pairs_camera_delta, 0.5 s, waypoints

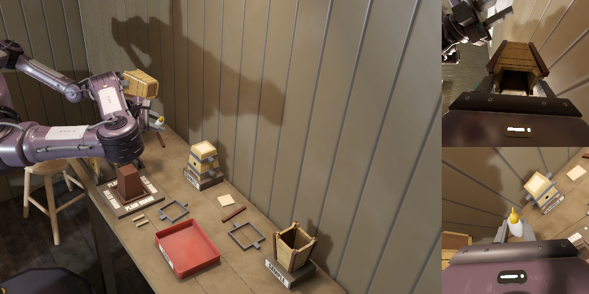R -201 -77 1471, 60 23 77, 7 94 -34, 27. L -298 -227 1538, 82 -4 -57, 55 -25 80, 80. Base. Camera 1037, 4 -80 -59

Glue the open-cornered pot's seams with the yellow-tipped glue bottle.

R: position x=+71 y=+66 z=+136 rotation rx=-25.1 ry=+4.6 rz=-21.4 grip=-6 | L: position x=+0 y=-1 z=+0 rotation rx=+0.0 ry=+0.1 rz=-0.2 grip=-13 | base forward=+0 left=+0 turn_left=+0.0
